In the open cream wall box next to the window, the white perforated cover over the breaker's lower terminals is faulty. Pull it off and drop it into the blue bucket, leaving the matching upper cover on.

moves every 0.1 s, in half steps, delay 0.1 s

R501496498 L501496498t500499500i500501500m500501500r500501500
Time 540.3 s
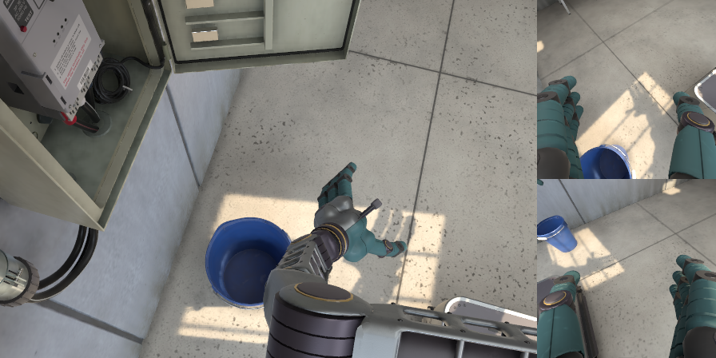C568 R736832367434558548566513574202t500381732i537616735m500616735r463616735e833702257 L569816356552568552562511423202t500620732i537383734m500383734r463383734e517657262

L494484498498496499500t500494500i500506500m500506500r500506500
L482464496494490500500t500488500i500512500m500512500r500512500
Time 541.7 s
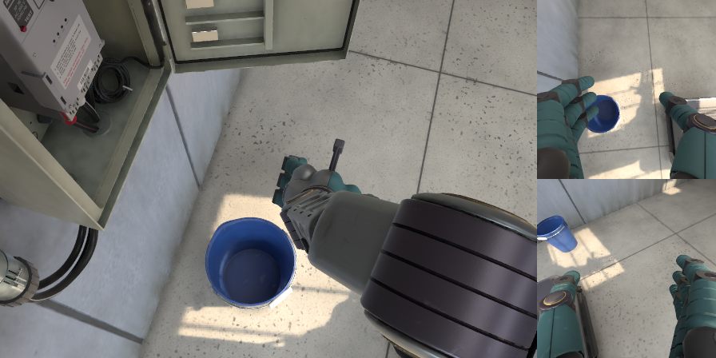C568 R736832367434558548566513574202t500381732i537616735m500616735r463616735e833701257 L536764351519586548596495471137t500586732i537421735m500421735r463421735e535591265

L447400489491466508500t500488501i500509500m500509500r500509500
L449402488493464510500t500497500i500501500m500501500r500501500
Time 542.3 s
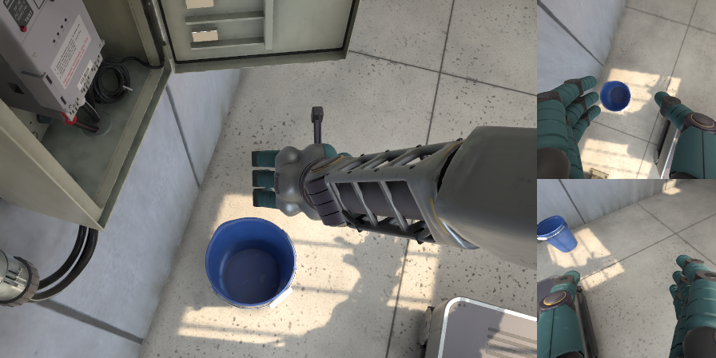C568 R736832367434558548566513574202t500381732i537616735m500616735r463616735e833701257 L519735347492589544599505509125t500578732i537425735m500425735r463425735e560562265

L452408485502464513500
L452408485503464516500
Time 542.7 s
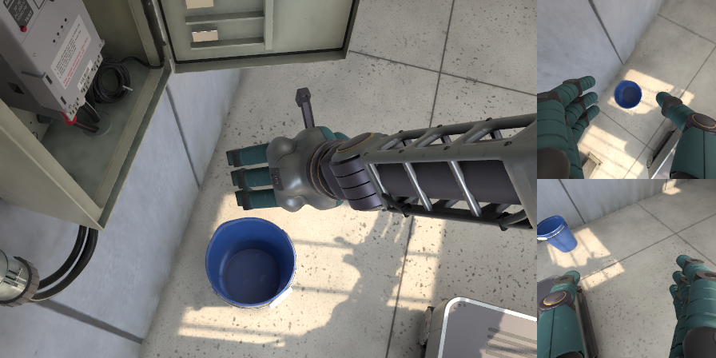C568 R736832367434558548566513574202t500381732i537616735m500616735r463616735e833701257 L509717344472587540593514535129t500581732i537423735m500423735r463423735e576551263

L451408482507466517500
L454408481508466515500
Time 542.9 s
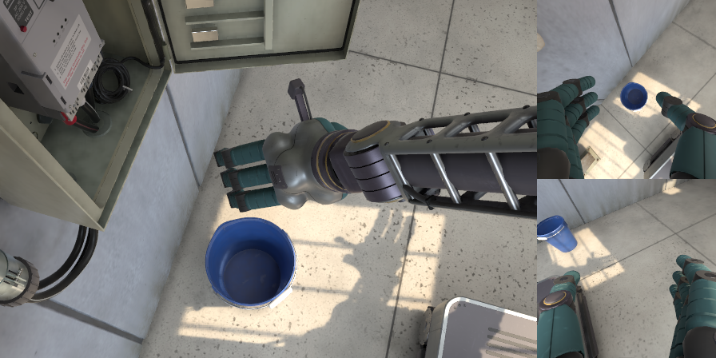C568 R736832367434558548566513574202t500381732i537616735m500616735r463616735e833701257 L504708342462585538587518547129t500581732i537423735m500423735r463423735e584547262

L454406481510466516500
L454408479512466516500
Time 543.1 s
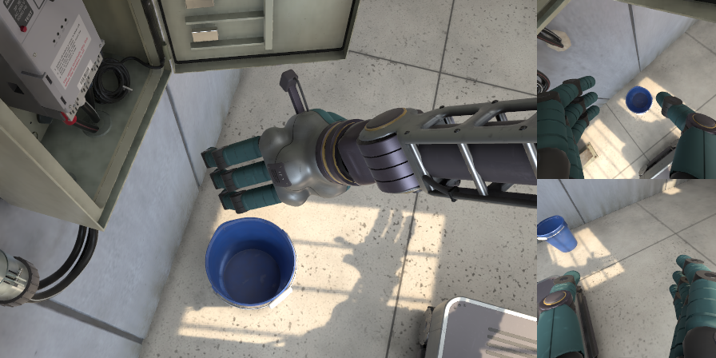C568 R736832367434558548566513574202t500381732i537616735m500616735r463616735e833701257 L499699340453581535579521558129t500581732i537423735m500423735r463423735e590544260

L454406481512466516500
L454406481513468517500
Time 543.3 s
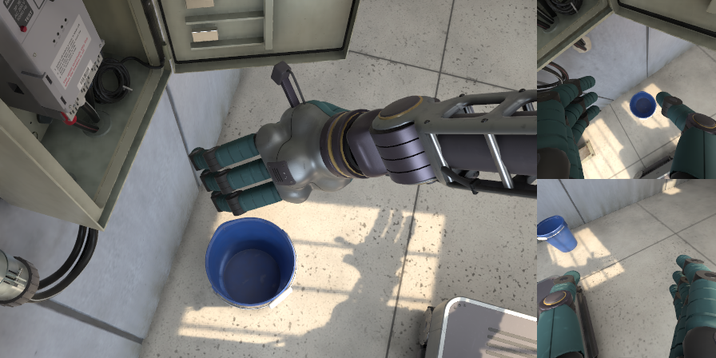C568 R736832367434558548566513574202t500381732i537616735m500616735r463616735e833701257 L492688337443576531568522570129t500581732i537423735m500423735r463423735e598540258

L452404480516468516500
L451408482520470517500
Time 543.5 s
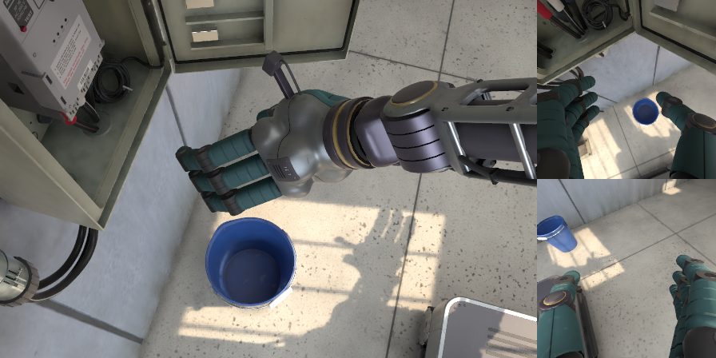C568 R736832367434558548566513574202t500381732i537616735m500616735r463616735e833701257 L489681336438573528561522576129t500581732i537423735m500423735r463423735e601539257

L451408484522472517500
L449410488524474518500
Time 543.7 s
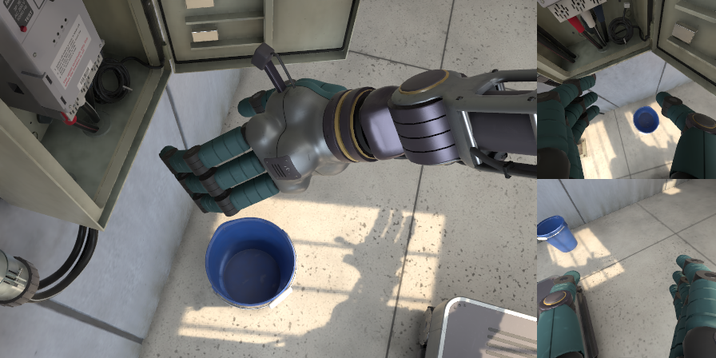C568 R736832367434558548566513574202t500381732i537616735m500616735r463616735e833701257 L483671334431567526551519584129t500581732i537423735m500423735r463423735e605538256

L449412490524474518500
L450416492525476519500e507498498
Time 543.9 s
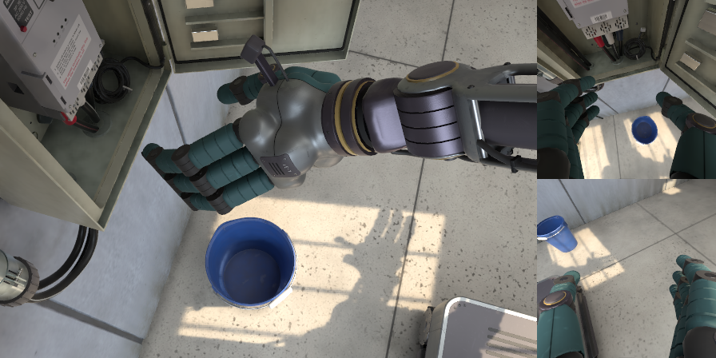C568 R736832367434558548566513574202t500381732i537616735m500616735r463616735e833701257 L477660333423559524539513591129t500581732i537423735m500423735r463423735e608537254

L457426497525480519500e502500501
L463436498522484517500
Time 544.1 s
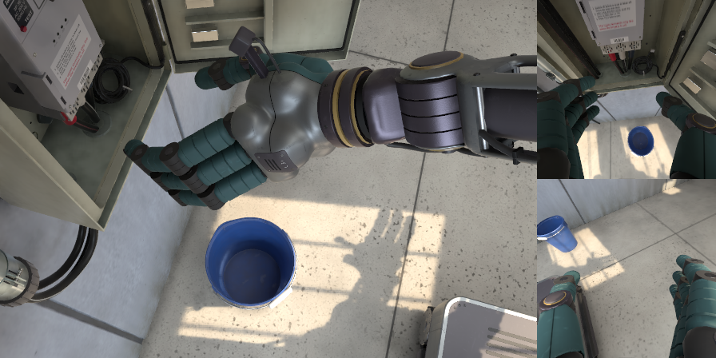C568 R736832367434558548566513574202t500381732i537616735m500616735r463616735e833701257 L472652332418553523531507595129t500581732i537423735m500423735r463423735e609537254

L472452502517488514500
L479464501513490511500
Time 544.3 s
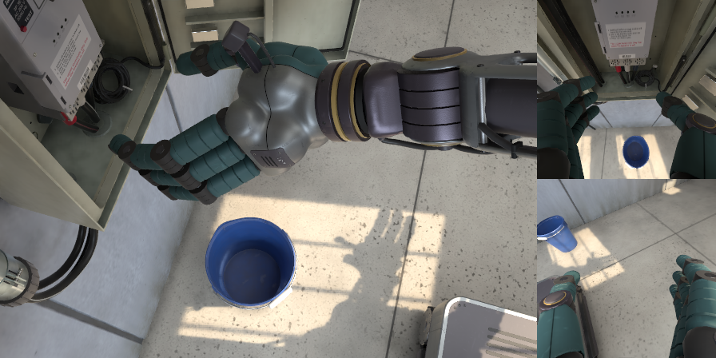C568 R736832367434558548566513574202t500381732i537616735m500616735r463616735e833701257 L468647332415548522526503596129t500581732i537423735m500423735r463423735e608537254

L489478501508494507500
hold
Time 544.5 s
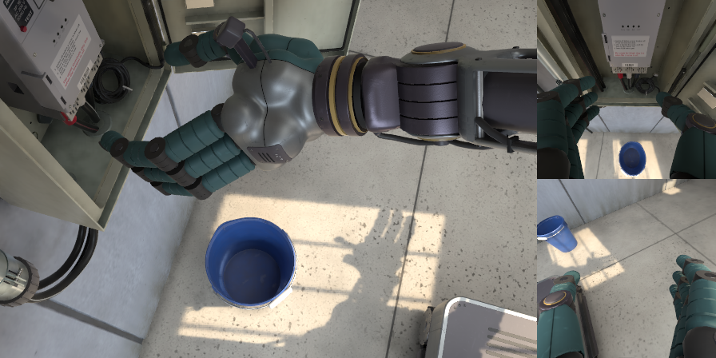C568 R736832367434558548566513574202t500381732i537616735m500616735r463616735e833701257 L467645333413545521524500597129t500581732i537423735m500423735r463423735e608537254

L501496498
hold
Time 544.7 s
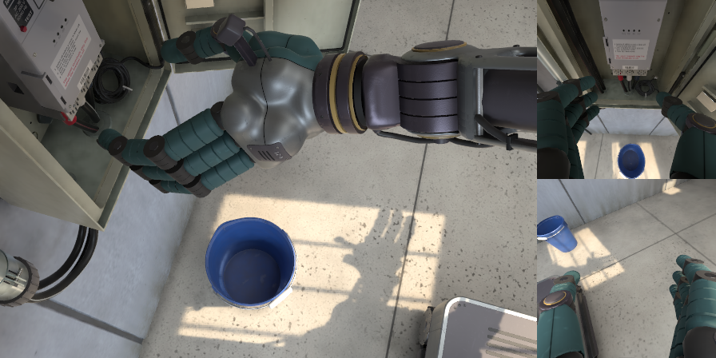C568 R736832367434558548566513574202t500381732i537616735m500616735r463616735e833701257 L467644333413544521524500597129t500581732i537423735m500423735r463423735e607537254

hold
hold
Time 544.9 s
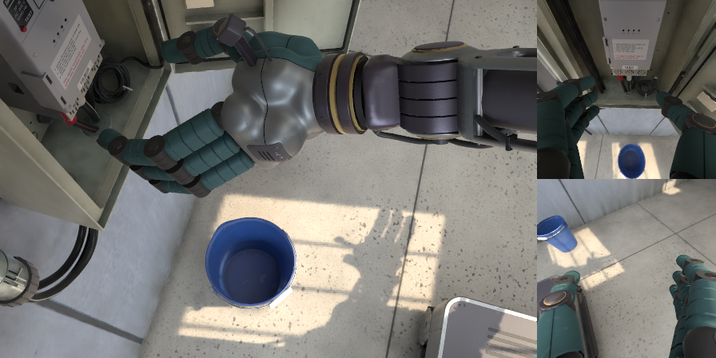C568 R736832367434558548566513574202t500381732i537616735m500616735r463616735e833701257 L467644333413544521524500597129t500581732i537423735m500423735r463423735e607537254

L501496496
L502494494
hold
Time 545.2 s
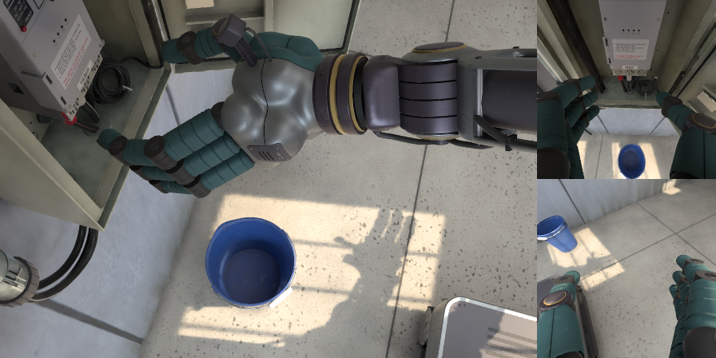C568 R736832367434558548566513574202t500381732i537616735m500616735r463616735e833701257 L467644333413544521524500597129t500581732i537423735m500423735r463423735e607537254

hold
hold
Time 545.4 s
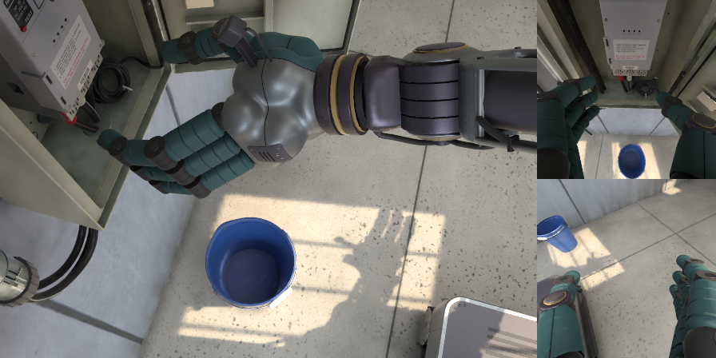C568 R736832367434558548566513574202t500381732i537616735m500616735r463616735e833701257 L467644332413544521524500597129t500581732i537423735m500423735r463423735e608537254

L484500503501500503500
L467502512501500504500
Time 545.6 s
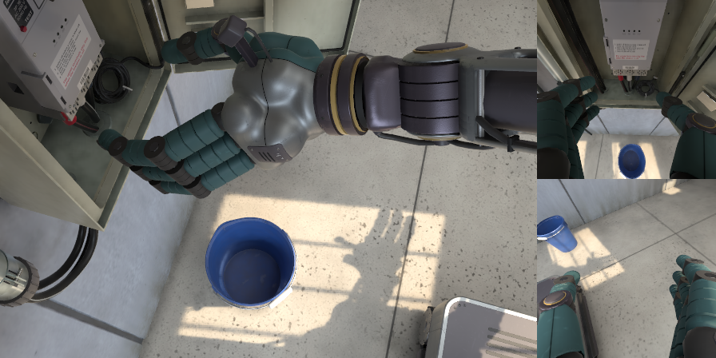C568 R736832367434558548566513574202t500381732i537616735m500616735r463616735e833701257 L466644333413544521524500597129t500581732i537423735m500423735r463423735e607538254

L452508520501500504500
L445508522503500505500
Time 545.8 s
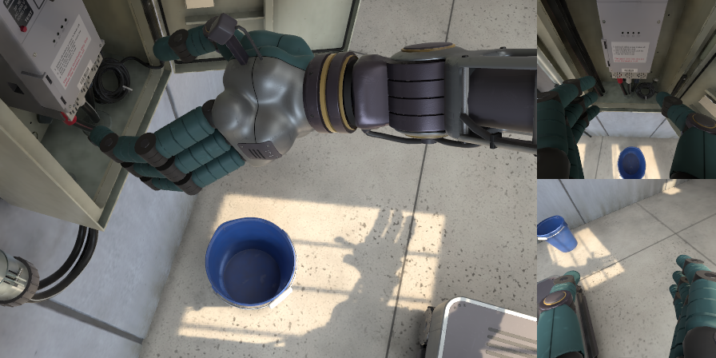C568 R736832367434558548566513574202t500381732i537616735m500616735r463616735e833701257 L463645334412543521524500597129t500581732i537423735m500423735r463423735e604538255

L441508519502500507500
L441504515502502507500
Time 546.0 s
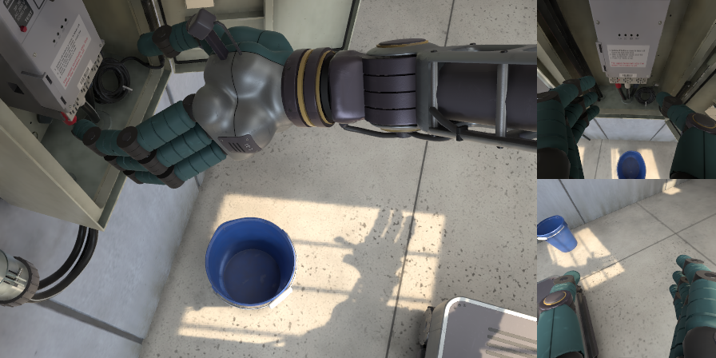C568 R736832367434558548566513574202t500381732i537616735m500616735r463616735e833701257 L457646337412541521524500597129t500581732i537423735m500423735r463423735e599540257

L446502512502502507500
L455500511
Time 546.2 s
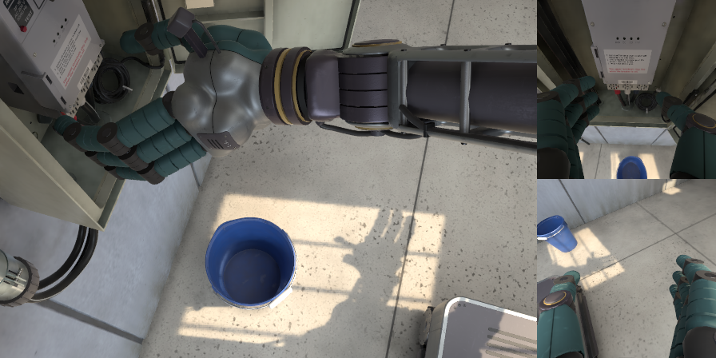C568 R736832367434558548566513574202t500381732i537616735m500616735r463616735e833701257 L450647339411540522524501597129t500581732i537423735m500423735r463423735e593542259

L466498508503500505500
L473496504
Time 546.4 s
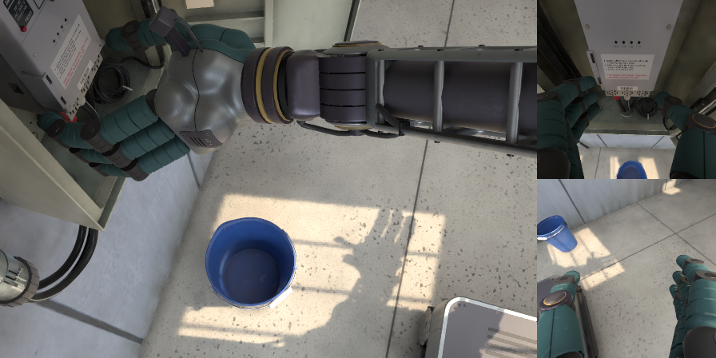C568 R736832367434558548566513574202t500381732i537616735m500616735r463616735e833701257 L445647340410538522524500597129t500581732i537423735m500423735r463423735e589544261

L483496501
L490494499
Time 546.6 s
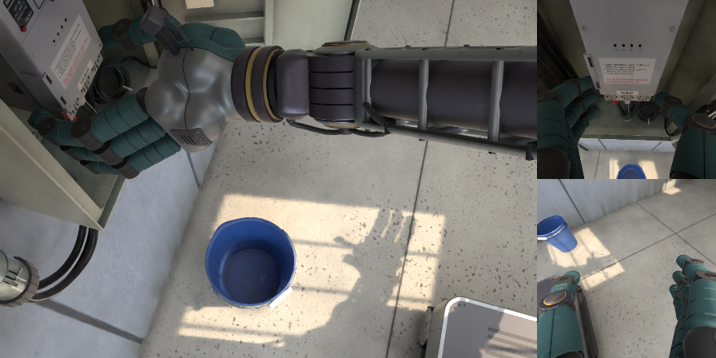C568 R736832367434558548566513574202t500381732i537616735m500616735r463616735e833701257 L442647341410537522524500597129t500581732i537423735m500423735r463423735e586546262

hold
hold
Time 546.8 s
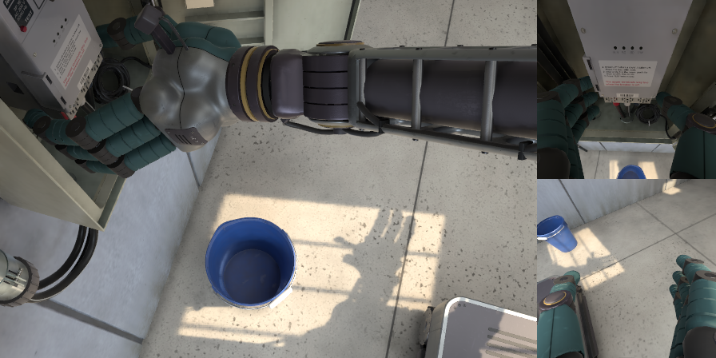C568 R736832367434558548566513574202t500381732i537616735m500616735r463616735e833701257 L442647341410537522524500597129t500581732i537423735m500423735r463423735e585546262

L503496499
hold
hold
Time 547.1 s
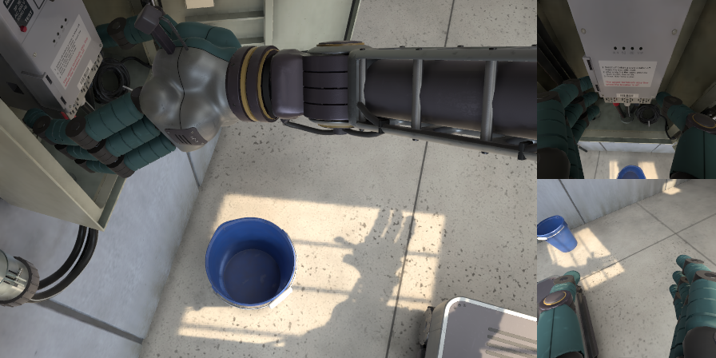C568 R736832367434558548566513574202t500381732i537616735m500616735r463616735e833701257 L442647341410537522524500597129t500581732i537423735m500423735r463423735e585546262

hold
hold
L503494497
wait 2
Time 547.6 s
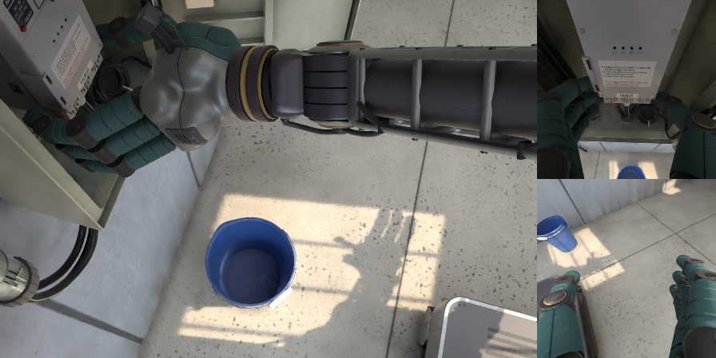C568 R736832367434558548566513574202t500381732i537616735m500616735r463616735e833701257 L442647341410537522524500597129t500581732i537423735m500423735r463423735e586546262

hold
Lt500482500i500489500m500515500
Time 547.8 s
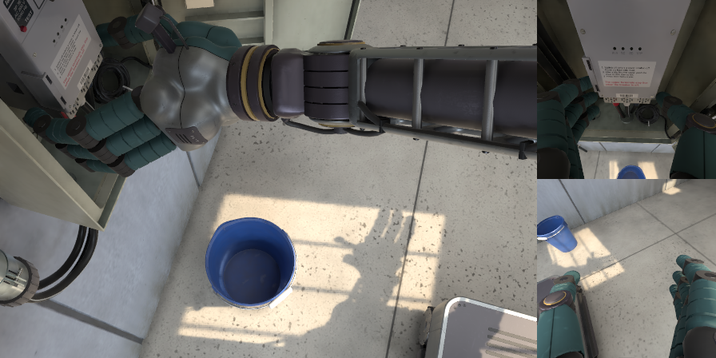C568 R736832367434558548566513574202t500381732i537616735m500616735r463616735e833701257 L442647341410537522524500597129t500581732i537423735m500423735r463423735e586546262

Lt500472500m500519500
Lt500473500m500517500
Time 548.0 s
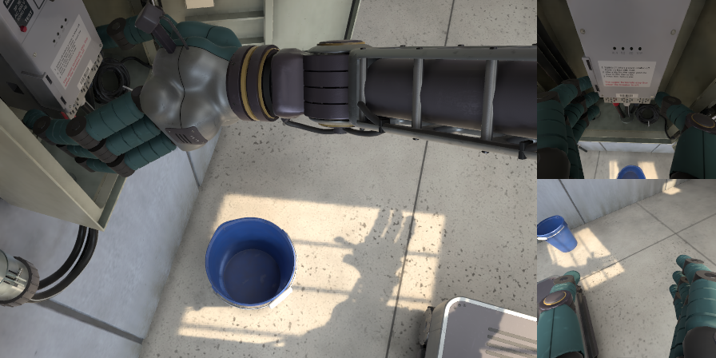C568 R736832367434558548566513574202t500381732i537616735m500616735r463616735e833701257 L442647341410537522524500597106t500569732i537415735m500434735r463423735e585546262

Lt500475499m500515500
Lt500471496m500518499
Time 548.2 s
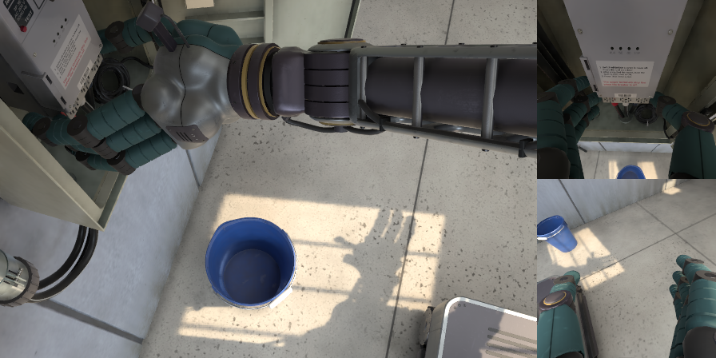C568 R736832367434558548566513574202t500381732i537616735m500616735r463616735e833701257 L442647342410537522524500597103t500564733i537412735m500433735r463423735e585546262

Lt500469495
L497496489t500469494
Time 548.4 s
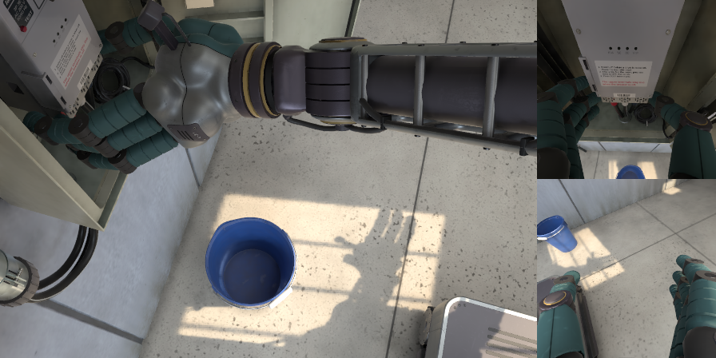C568 R736832367434558548566513574202t500381732i537616735m500616735r463616735e833701257 L443647342410537523524500597102t500562733i537412735m500432736r463423735e585546262

hold
Lm500521498
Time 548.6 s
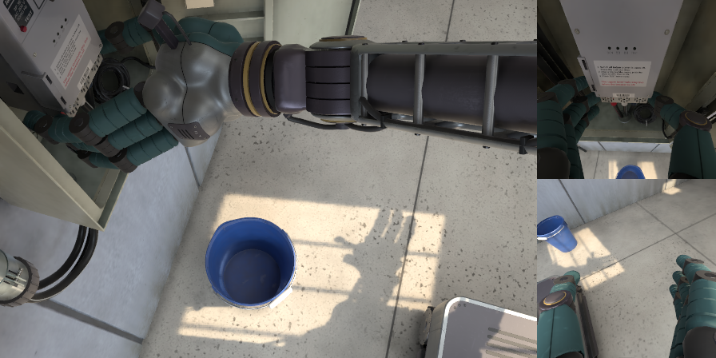C568 R736832367434558548566513574202t500381732i537616735m500616735r463616735e833701257 L443647343410537522524500597102t500561733i537412735m500431736r463423735e585546262

Lt500471495m500522498
hold
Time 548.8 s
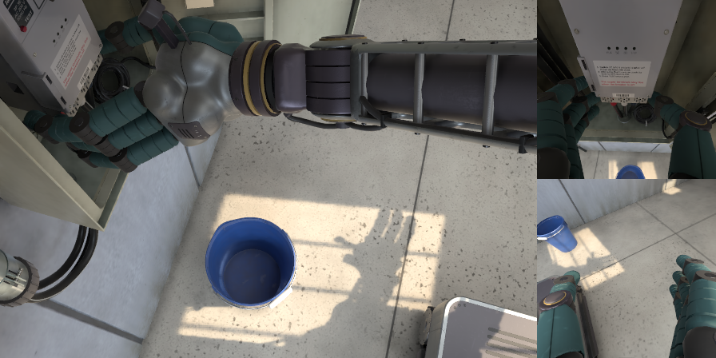C568 R736832367434558548566513574202t500381732i537616735m500616735r463616735e833701257 L443647343410537522524500597102t500561733i537412735m500430735r463423735e585546262

hold
Lt500527499m500487500
Lt500531499m500481499
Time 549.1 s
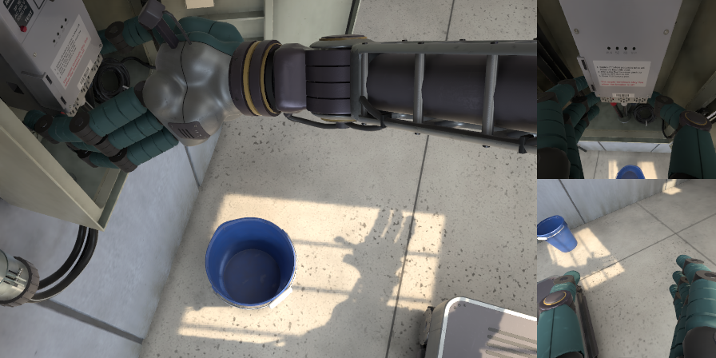C568 R736832367434558548566513574202t500381732i537616735m500616735r463616735e833701257 L443647343410537522524500597103t500561733i537412735m500430735r463423735e585546262

Lt500531498
Lt500516498m500495499
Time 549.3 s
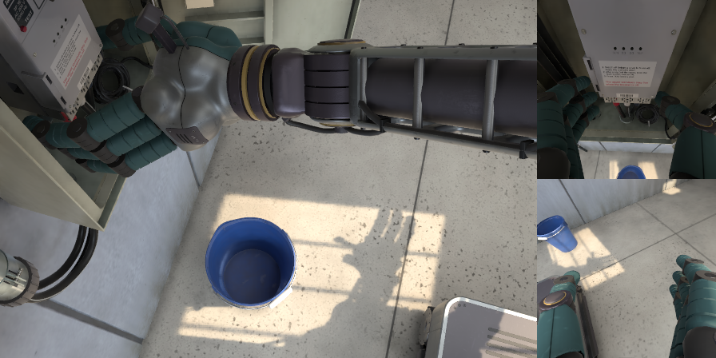C568 R736832367434558548566513574202t500381732i537616735m500616735r463616735e833701257 L442647341410537522524500597137t500583733i537412735m500417735r463423735e585546262

L503496499t500496499m500506500
Lt500489500m500508500
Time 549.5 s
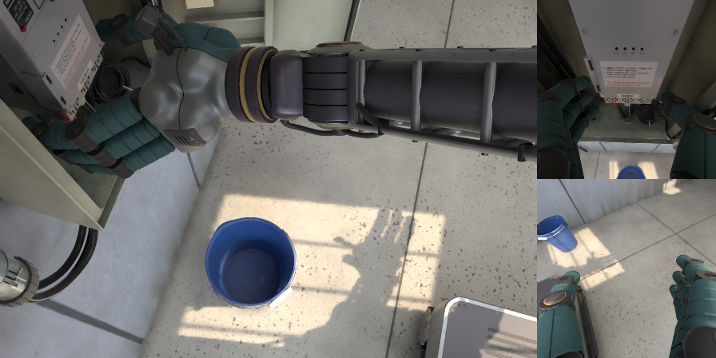C568 R736832367434558548566513574202t500381732i537616735m500616735r463616735e833701257 L442647341410537522524500597145t500590732i537412735m500416735r463423735e585546262

R501498498 Lt500489500m500506500
Lt500493500
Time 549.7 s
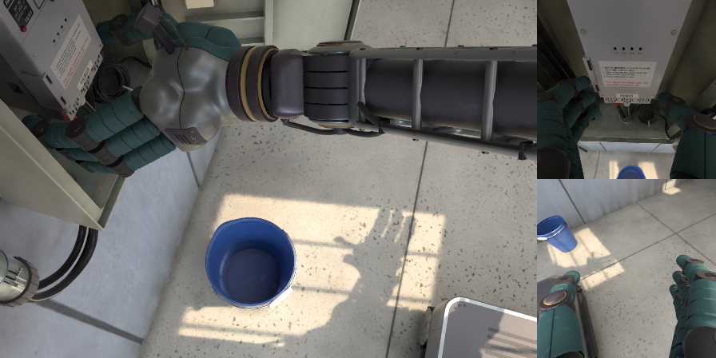C568 R736832367434558548566513574202t500381732i537616735m500616735r463616735e833701257 L442647341410537522524500597133t500582732i537412735m500421735r463423735e586546262

L503496497
L503496499
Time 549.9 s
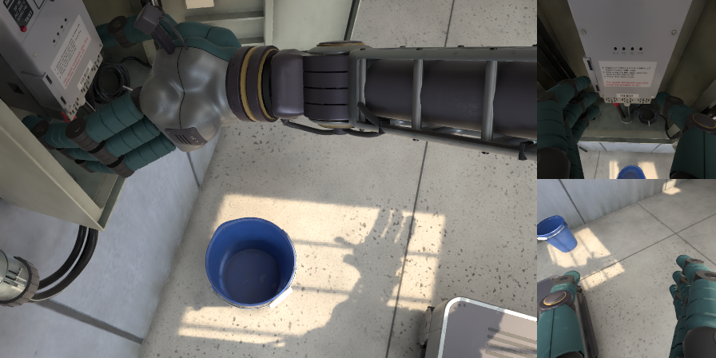C568 R736832367434558548566513574202t500381732i537616735m500616735r463616735e833701257 L442647341410537522524500597129t500579732i537412735m500422735r463423735e586546262

hold
hold
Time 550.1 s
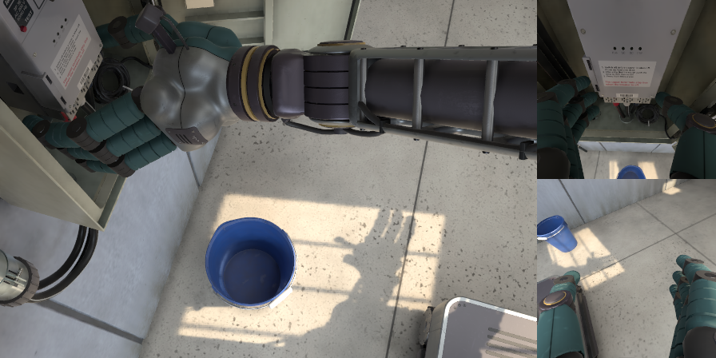C568 R736832367434558548566513574202t500381732i537616735m500616735r463616735e833701257 L442647341410537522524500597129t500579732i537412735m500422735r463423735e586546262

L503496497
L504496495
hold
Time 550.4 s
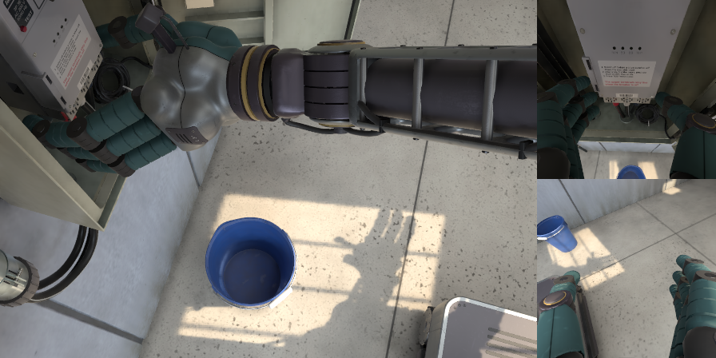C568 R736832367434558548566513574202t500381732i537616735m500616735r463616735e833701257 L442647341410537522524500597128t500579732i537412735m500422735r463423735e586546262

hold
L503496497
hold
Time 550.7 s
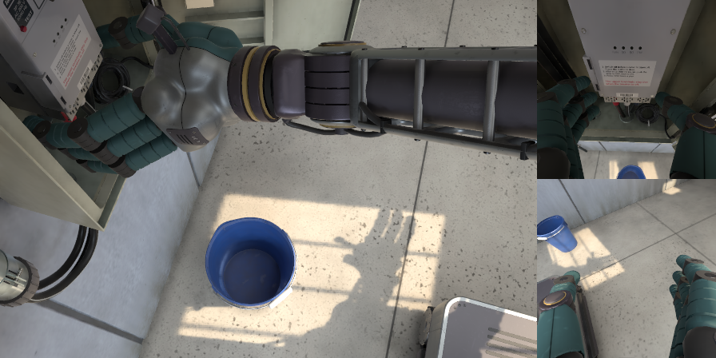C568 R736832367434558548566513574202t500381732i537616735m500616735r463616735e833701257 L442647341410537522524500597128t500579732i537412735m500422735r463423735e586546262

Lt500489500m500513500
Lt500474500m500519500
R502496501 Lt500475500m500518500
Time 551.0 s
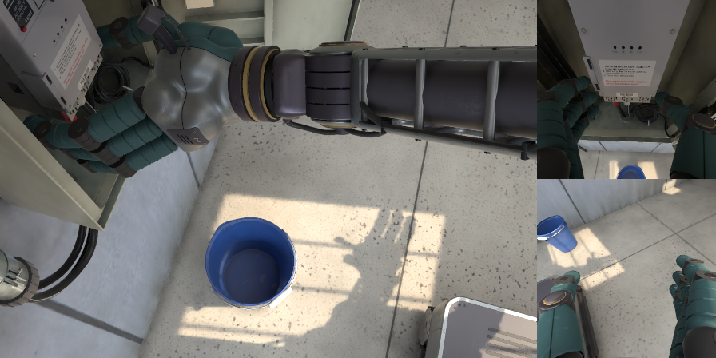C568 R736832367434558548566513574202t500381732i537616735m500616735r463616735e833701257 L443647341410537522524500597123t500577732i537412735m500425735r463423735e586546262

Lt500476500m500515500
Lt500471496m500516499
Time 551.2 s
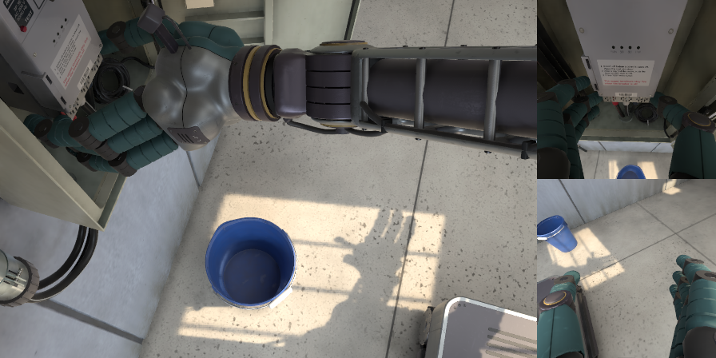C568 R736832367434558548566513574202t500381732i537616735m500616735r463616735e833701257 L443647342410537523524500597102t500565733i537412735m500434735r463423735e586546262

Lt500470495m500517499
Lt500469494
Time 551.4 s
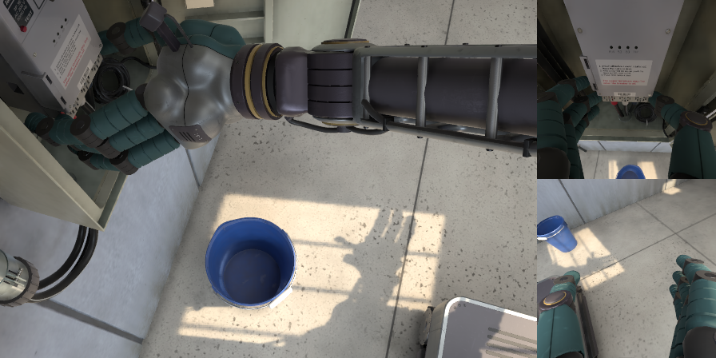C568 R736832367434558548566513574202t500381732i537616735m500616735r463616735e833701257 L443647342410537523524500597100t500561733i537412735m500433735r463423735e586546262

L495496488t500469494
Lt500469494
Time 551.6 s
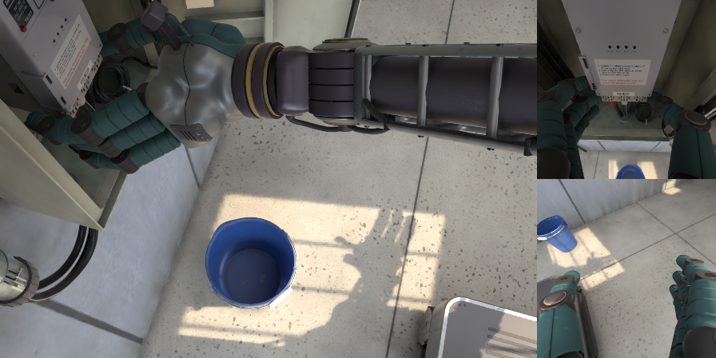C568 R736832367434558548566513574202t500381732i537616735m500616735r463616735e833701257 L444647342410537523525500597098t500559733i537412735m500432736r463423735e586546262

Lt500469493
Lm500521498
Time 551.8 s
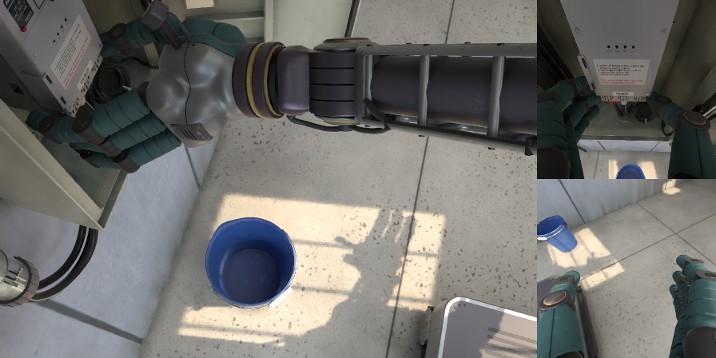C568 R736832367434558548566513574202t500381732i537616735m500616735r463616735e833701257 L444647343410537523525500597098t500557733i537412735m500431736r463423735e586546262

hold
hold
L491496476
